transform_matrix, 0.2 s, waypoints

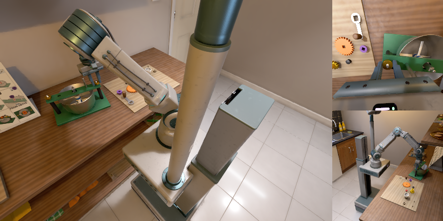R 577 88 144, 1 -1 -100, 4 100 -1, 28. Base. Camera -166 336 678, 43 -52 -74, -72 -69 6
matrix: -0.999 0.042 0.009 0.577 0.042 0.999 -0.014 0.088 -0.010 -0.014 -1.000 0.144; gripper: 0.028
base: 0.000 0.000 0.000

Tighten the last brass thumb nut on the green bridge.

matrix: -0.973 0.232 0.014 0.576 0.232 0.973 -0.020 0.088 -0.018 -0.016 -1.000 0.145; gripper: 0.000
